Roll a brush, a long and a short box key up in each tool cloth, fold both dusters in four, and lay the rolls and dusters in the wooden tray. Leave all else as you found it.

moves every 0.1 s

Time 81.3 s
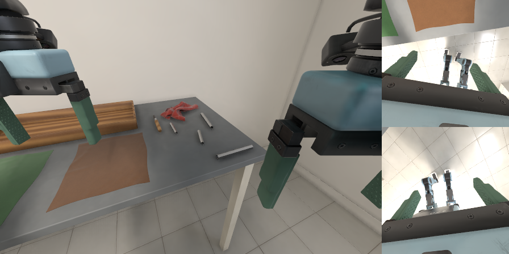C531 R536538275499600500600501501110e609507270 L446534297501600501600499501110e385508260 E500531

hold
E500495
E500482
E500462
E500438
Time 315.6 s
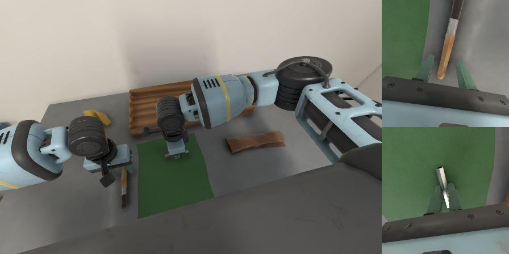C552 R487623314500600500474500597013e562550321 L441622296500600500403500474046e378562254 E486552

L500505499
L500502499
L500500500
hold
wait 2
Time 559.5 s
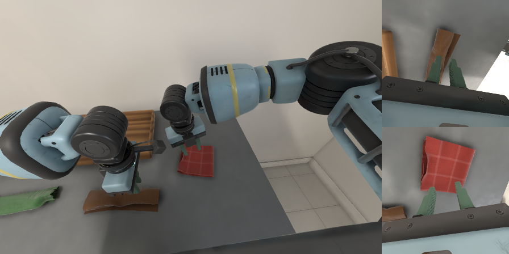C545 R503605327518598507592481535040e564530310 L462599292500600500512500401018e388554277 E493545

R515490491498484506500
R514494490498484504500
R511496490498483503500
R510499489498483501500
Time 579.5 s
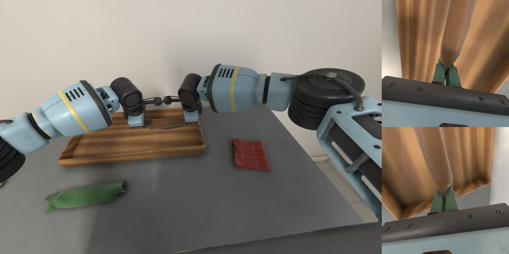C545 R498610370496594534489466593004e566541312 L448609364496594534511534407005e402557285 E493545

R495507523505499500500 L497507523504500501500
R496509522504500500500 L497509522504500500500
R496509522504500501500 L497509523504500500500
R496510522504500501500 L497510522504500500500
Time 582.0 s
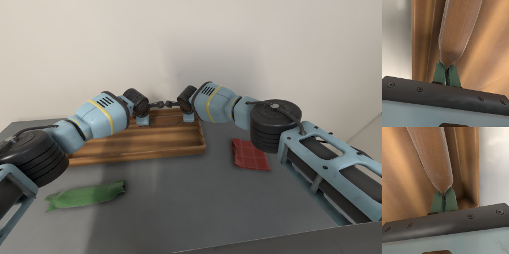C545 R495625391494589545489454588004e547557309 L445624385494589545511545411005e418564290 E493545

R500500500 L500499500500500500500
hold
hold
hold
hold
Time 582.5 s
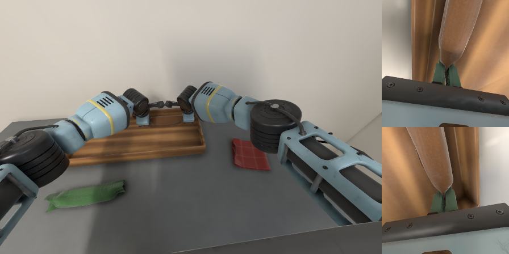C545 R495625391494589545489454588004e547557309 L445624385494589545511545411005e418564290 E493545

hold
R499499500500500500522 L500499500501500500521
R499498500
R499497499 L499498499
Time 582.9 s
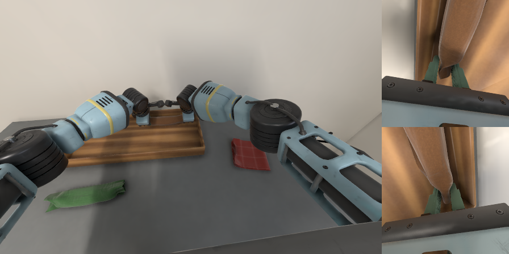C545 R495624391494589546489454588025e547557309 L445623385494589546511546412026e418564290 E493545

R500499499 L499500498
R501499500 L499500499
L499499499
R501499500500500499500
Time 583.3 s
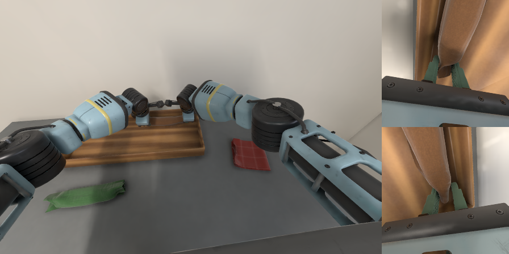C545 R495623390494589545489454588026e548556309 L445622384494589545511546412026e417564290 E493545

R500499500
R500500500500500500500
R500500500
hold
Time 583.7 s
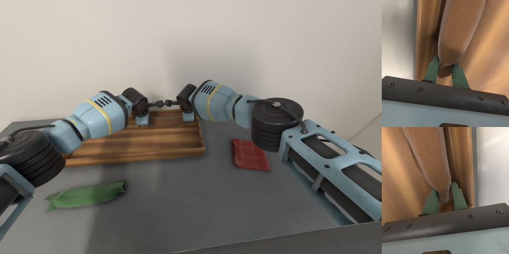C545 R495623391495589545489454588026e548556309 L445622384494589545511546412026e417564290 E493545

hold
hold
hold
R501500500
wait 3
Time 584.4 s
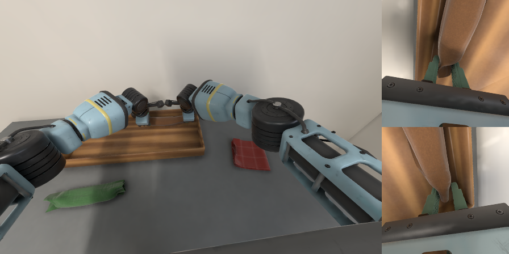C545 R495623390494589545489454588026e548556309 L445622384494589545511546412026e417564290 E493545

R502492497499500500500 L499492496
R504482492 L498482492499500500500
R505472486497500500500 L498471486497500499500
R506467481495501500500 L499467480495500499500
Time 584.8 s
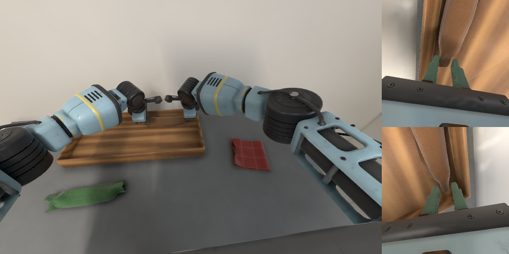C545 R497614386495590542489457590026e554551311 L444613380495590543511543410026e412561289 E493545

R509467479494502500500 L497467476494500499500
R513473478493504499500e521478501 L494472474494500500500
R518483480494509500500e521482500 L488481473494500500500
R523491483494514501500 L483489473494500499500
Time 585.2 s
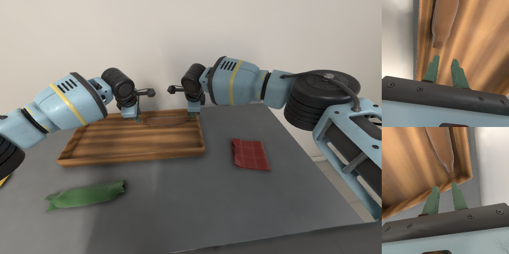C545 R504604377498594535499465594026e564542312 L441603368496593535511536407026e402555286 E493545

R527496485494516502500 L479494472495500499500
R528496485494516502500 L478496472495500499500
R530497485494517501500 L477496472495500500500e473494483
R530497485494517501500 L477495472495500500500
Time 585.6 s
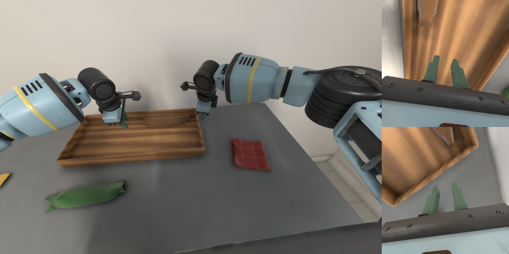C545 R517602371504596527524473593026e575539311 L431600355496596529512529405026e390553278 E493545

R529498485495516501500e523494496 L477495472495500499500
R528497485495516501500e522493495 L478495472495500499500
R529498484494517501500e522496494 L478496472495500500500
R529498485494517501500 L478496472495500500500
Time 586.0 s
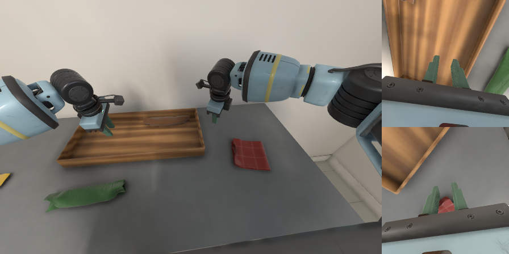C545 R529601364508598518547481586026e585538309 L421598343497597522512522403026e380552270 E493545

R528498485495516502500 L478496472495500499500
R528501485495516502500 L478499472495500499500
R526501485496517502500 L480499474496500500500
R524503486497517502500 L483501477497500500500
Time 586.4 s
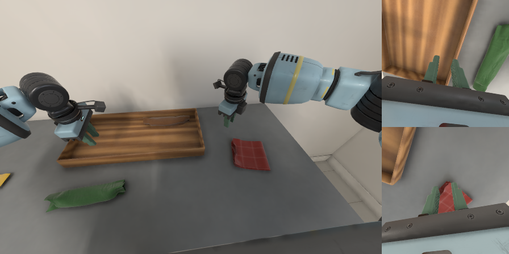C545 R541602358508599510568488572026e596538306 L413598331498599516512516402026e372551260 E493545

R524505487498517503500 L484502478497500499500
R524506487499517503500e523500489 L483503477496500499500
R523506487499517503500 L483503477496500500500
R523505487498516503500 L484503477497500500500
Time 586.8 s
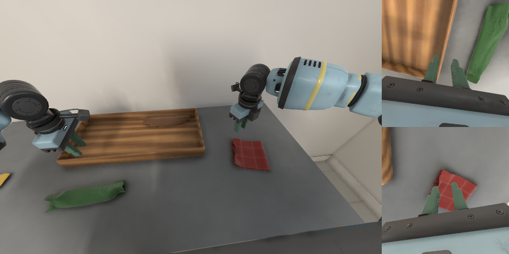C545 R552604352505600506585492552026e606538300 L405599321499599511512511401026e366551251 E493545

R523506487498516503500 L484502478497500500500
R523506487498517503500 L484503478497500500500
R523506487498517503500 L484504478497500500500
R523506487499517503500 L483503477497500500500
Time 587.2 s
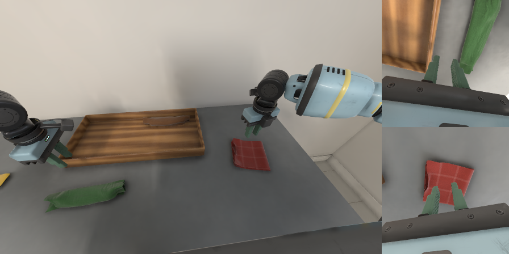C545 R562607346502600503596498529026e616540294 L398600311499600507512507401026e362551241 E493545

R523506487499517503500 L483503477497500499500
R523506487498517503500 L484503477496500499500
R523506487498517503500 L484503477496500500500
R522505488499516503500e517500482 L484503479497500500500
